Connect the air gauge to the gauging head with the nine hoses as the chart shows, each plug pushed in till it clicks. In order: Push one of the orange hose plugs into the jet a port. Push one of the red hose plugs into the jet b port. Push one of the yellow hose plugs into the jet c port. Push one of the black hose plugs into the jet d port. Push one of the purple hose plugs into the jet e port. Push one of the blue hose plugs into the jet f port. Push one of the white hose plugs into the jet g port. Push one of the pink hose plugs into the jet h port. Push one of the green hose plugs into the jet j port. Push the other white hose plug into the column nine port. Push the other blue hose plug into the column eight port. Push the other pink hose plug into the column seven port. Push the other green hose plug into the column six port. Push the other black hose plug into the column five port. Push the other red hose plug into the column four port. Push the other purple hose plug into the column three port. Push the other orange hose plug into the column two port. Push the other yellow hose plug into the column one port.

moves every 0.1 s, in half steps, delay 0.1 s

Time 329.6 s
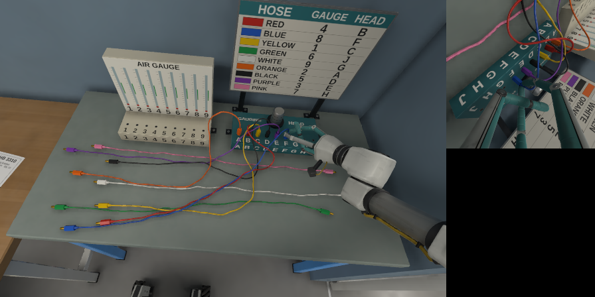C557 R569655364461557572473418551037t500553654i508507700m492507701e588561235

Ri504501500m497501500
Ri497497500m500499499
Ri495496500m501498499
Ri497497500m500498499
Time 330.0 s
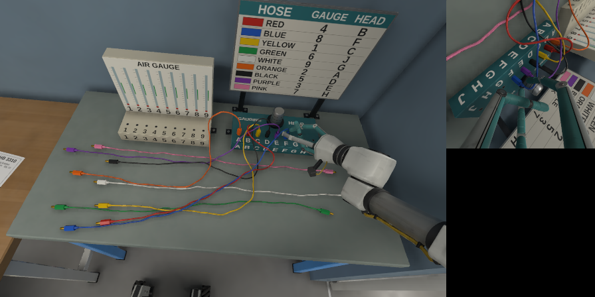C557 R569655364461557572473418551047t500553654i516511700m487510700e588561235

hold
hold
R499490494
R502480489
R506460482495496497500
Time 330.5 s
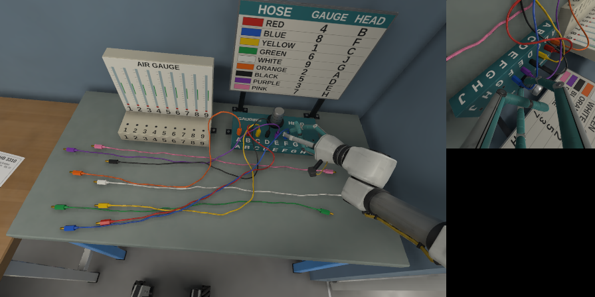C557 R569654364461557572473418551043t500553654i513508700m487508700e588561235

R512442471488490493500
R519420459478480485500
R528408444466472475500
R536406432457464467500e400362564
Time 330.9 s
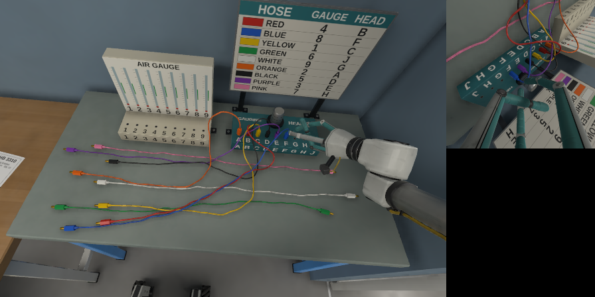C557 R571645358460565564465424554043t500553654i513508700m487508700e584549236

R540414423449458458500e405394561
R540436417448456452500e427434550
R541460410449454448500e447460539
R543484410452456445500e464478529
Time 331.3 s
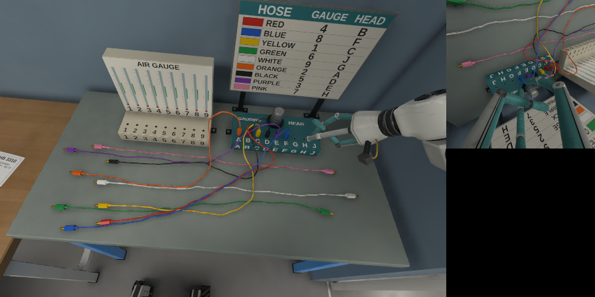C557 R578634346465585538439448560043t500553654i513508700m487508700e569527244

R541502412456456444500e472486523
R540522417462456441500e476490520
R541540421465454436500e476492522
R541558427470452431500e474496529
